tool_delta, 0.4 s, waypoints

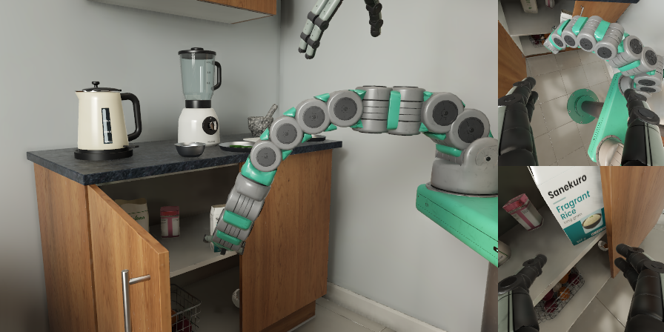R -88 509 1283, -14 47 87, 96 26 1, 103, tips 0 -61 146, 12 59 146, -12 59 146. L 169 -103 732, 1 80 59, 90 -27 34, 126, tips 0 75 145, 12 -74 147, -12 -74 147. Camera 578, 0 18 98, 100 0 0

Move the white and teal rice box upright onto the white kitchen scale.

R552470638498512517499t500500500i500500501m500500500 L500500500
